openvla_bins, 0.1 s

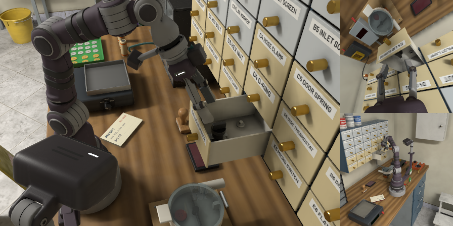R 64 -14 537, 49 71 51, 17 -65 74, 42. Camera 708, 0 -73 -68

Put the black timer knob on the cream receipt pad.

128 128 128 129 127 130 118
